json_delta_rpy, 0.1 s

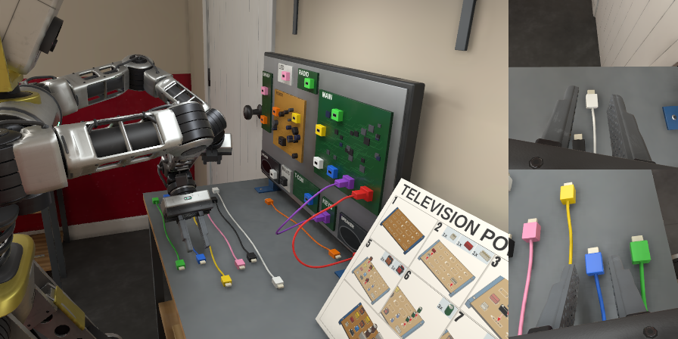R 369 -33 33, 8 -70 -71, -99 -11 0, 30. L 490 287 121, 17 69 -71, 97 -25 0, 30. Base. Camera 192 -853 524, 33 88 -35, 94 -35 1

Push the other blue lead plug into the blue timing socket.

{"right": {"position": {"x": 0.5, "y": -2.5, "z": -4.3}}}
